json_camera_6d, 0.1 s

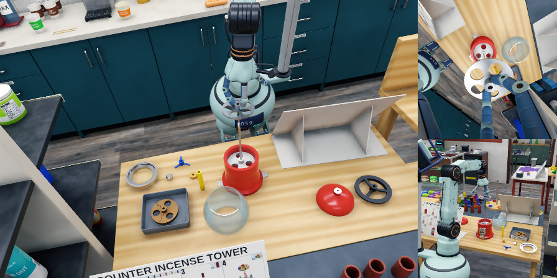R 93 -111 888, 2 75 66, -78 43 -46, 87, tips 0 -119 121, 16 7 148, -17 8 148. Base. Camera 939, -12 -70 -70
{"arm": {"position": [0.093, -0.111, 0.888], "rotation": [0.624, 0.504, -0.597, -0.781, 0.426, -0.457], "gripper": 0.087, "thumb": [0.000, -0.119, 0.121], "index": [0.016, 0.007, 0.148], "middle": [-0.017, 0.008, 0.148]}, "base": [0.000, 0.000, 0.000]}

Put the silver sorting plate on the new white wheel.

{"arm": {"position": [0.094, -0.111, 0.888], "rotation": [0.625, 0.502, -0.597, -0.780, 0.427, -0.458], "gripper": 0.073, "thumb": [0.000, -0.119, 0.122], "index": [0.011, 0.007, 0.146], "middle": [-0.011, 0.007, 0.146]}, "base": [0.000, 0.000, 0.000]}
